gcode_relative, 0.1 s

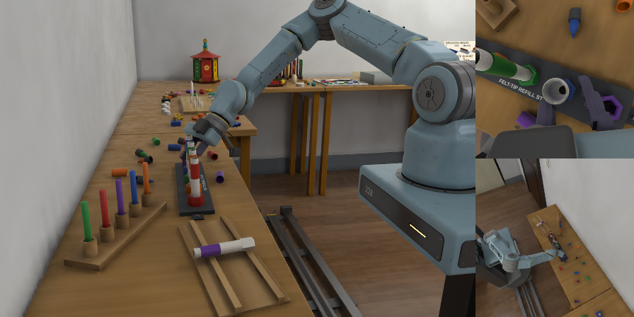R 546 -265 54, 61 37 -71, 52 -86 0, 31. Base. Camera 589 703 361, -15 -94 -30, -99 16 0

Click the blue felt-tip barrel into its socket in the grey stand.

G91 G1 X-3.1 Y-0.5 Z4.1
